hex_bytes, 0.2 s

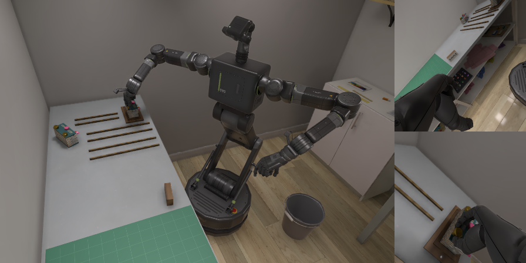R -385 894 1411, 0 100 0, -50 0 87, 18, tips 16 29 124, 24 62 126, 6 63 125, -10 42 56, -22 42 51. L 364 844 813, 0 100 0, 100 0 5, 52, tips 15 -1 124, 15 -93 125, 6 -44 74, -9 -40 66, -21 -39 60. Base. Camera 1811, 4 61 80, 100 -6 0

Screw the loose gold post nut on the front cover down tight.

7FB8047F880D7F58B1F67800800800800800800800800800800800800800800800800800800800800800741800800800800800800800800800800800800800800800800800800
